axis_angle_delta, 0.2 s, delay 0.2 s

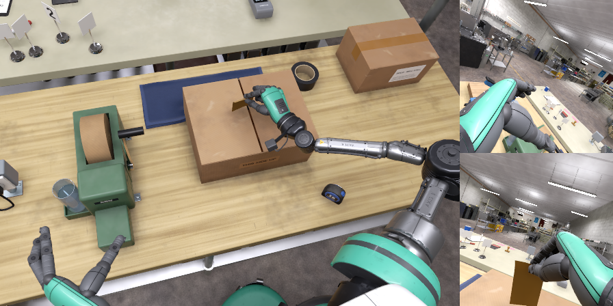R 530 -450 323, 78 -3 -62, 56 -39 73, 0, tips 15 39 125, 16 52 126, 6 44 69, -10 41 61, -22 40 55. L 464 121 586, 63 -72 -29, -77 -61 -18, 96, tips 15 12 123, 21 -106 124, 4 -106 125, -13 -107 122, -28 -104 102. Camera 219 106 1202, 24 -39 -89, -77 -64 7

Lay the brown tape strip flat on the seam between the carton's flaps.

right position: -0.3 -4.7 -0.1; rotation: -0.29 0.18 -0.94 0.2; thumb: 0.0 0.7 -0.3; index: 0.1 -0.6 -0.2; middle: 0.0 0.0 0.0; ring: 0.0 -0.1 0.0; little: 0.1 0.0 0.1
left position: 0.0 0.0 0.0
